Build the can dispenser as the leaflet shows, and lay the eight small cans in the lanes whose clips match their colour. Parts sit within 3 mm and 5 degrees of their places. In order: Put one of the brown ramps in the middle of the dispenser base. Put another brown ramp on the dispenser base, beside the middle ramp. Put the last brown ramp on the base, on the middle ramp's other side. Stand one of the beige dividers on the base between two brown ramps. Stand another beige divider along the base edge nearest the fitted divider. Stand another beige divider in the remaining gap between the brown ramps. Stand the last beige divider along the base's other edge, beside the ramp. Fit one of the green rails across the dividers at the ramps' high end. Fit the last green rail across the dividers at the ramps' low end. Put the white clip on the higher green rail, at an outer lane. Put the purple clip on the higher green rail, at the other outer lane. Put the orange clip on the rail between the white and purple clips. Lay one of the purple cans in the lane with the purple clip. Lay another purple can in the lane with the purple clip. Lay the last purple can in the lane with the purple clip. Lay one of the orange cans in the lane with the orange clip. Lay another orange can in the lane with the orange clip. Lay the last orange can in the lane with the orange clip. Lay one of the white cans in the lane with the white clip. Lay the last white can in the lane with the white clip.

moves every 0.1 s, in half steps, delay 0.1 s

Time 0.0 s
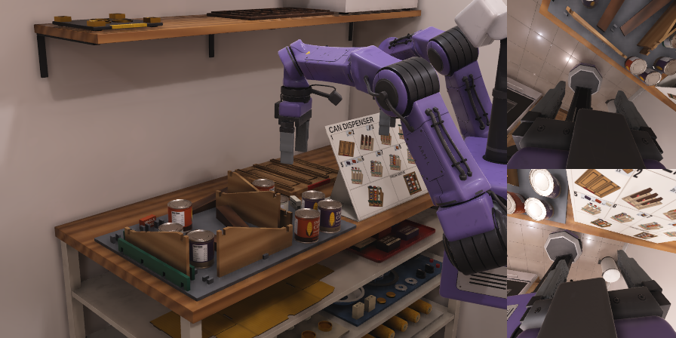C518 R598610680500600500537500593094e613542598 L525602587500600500537500593094e568547515

hold
R500494500 L500494500
R500482500e500482500 L500482500e500482500
R500464500e500464500 L500464500e500464500
R500448500e500448500 L500448500e500448500
R502436499e503444500 L502436499e500446500
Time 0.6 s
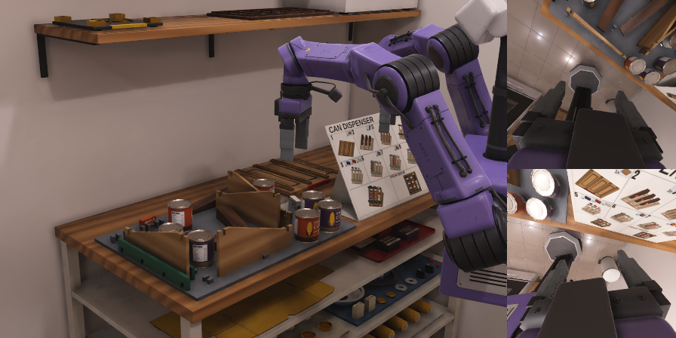C518 R598607680500600500537500593094e613539598 L525599587500600500537500593094e568545515

R502436499e504446499 L502436499e500446500
R500440500e503448500 L500440500e500448500
R500448500e500448500 L500448500e500448500
R500450500e500448500 L500450500e500448500
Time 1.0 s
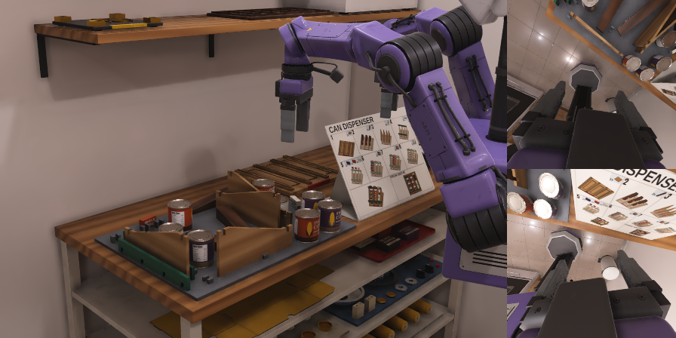C518 R598596680500600500537500593094e613530598 L525588587500600500537500593094e568535515

R500452500e500448500 L500452500e500448500
R500458500e497450500 L500458500e500448500
R500472500e496462501 L500474500e500460500
hold
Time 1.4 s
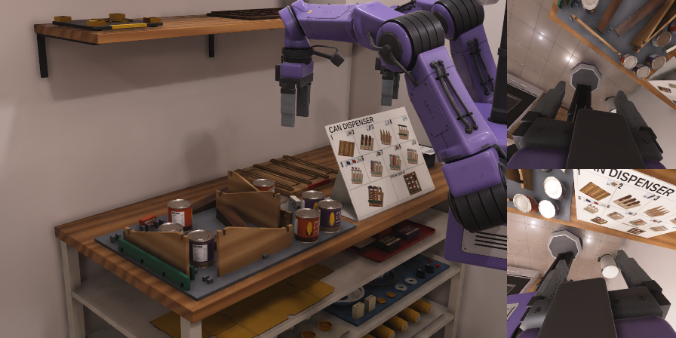C518 R598587680500600500537500593094e613520598 L525580587500600500537500593094e568526515

R500498500 L499498498
hold
hold
hold
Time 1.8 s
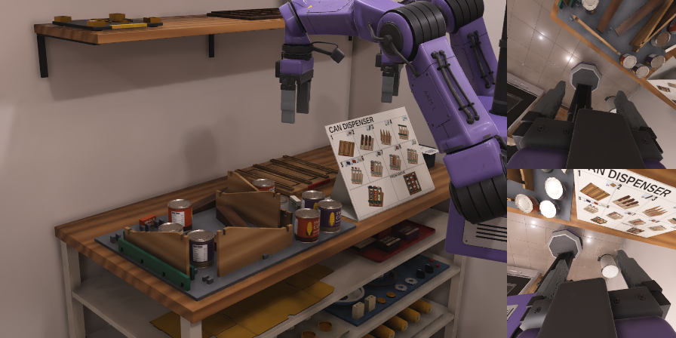C518 R598586680500600500537500593094e613518598 L525578587500600500537500593094e568524515

hold
B502500503
B505500509
B510500519
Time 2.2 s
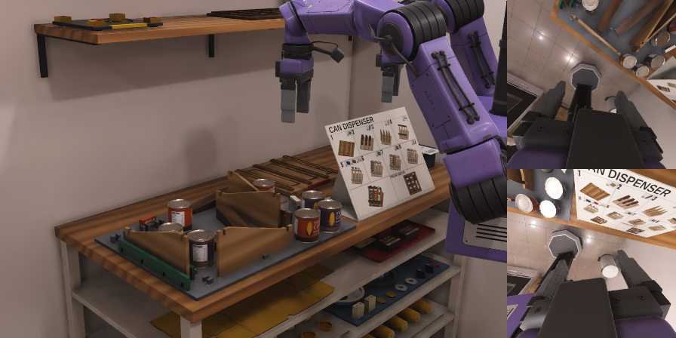C518 R598586680500600500537500593094e612518598 L525578587500600500537500593094e568524515

B515500529
R493500498 B520501538
L493502498 B525501546
R493500498 B530501553
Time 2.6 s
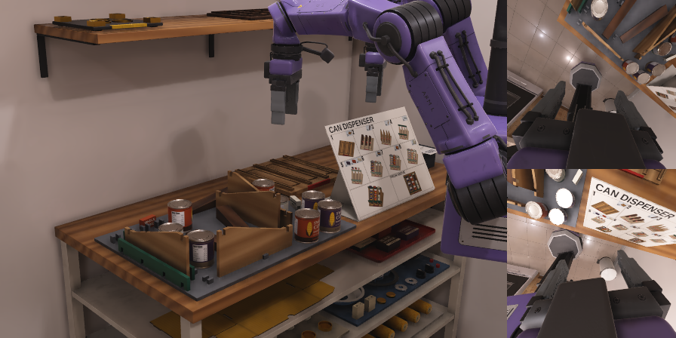C518 R582586678500600500530500595094e603518598 L517578581500600500530500595094e564524512

L498500497 B533502560
R496500498 B536502568
L498500497 B540503573
R497498495 B543503577
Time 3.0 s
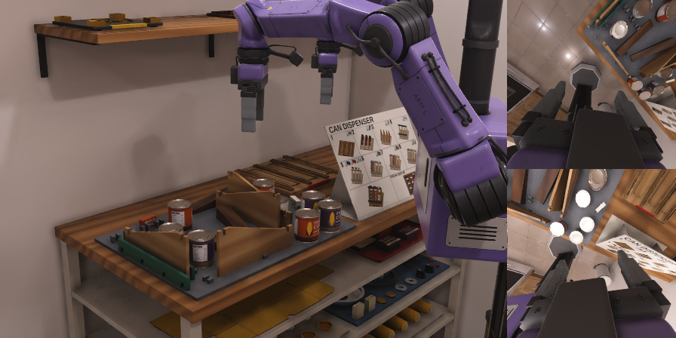C518 R547586671500600500513500599094e581518595 L499578564500600500513500599094e558523504

B545503582
B546504584
B547504586
B548504587
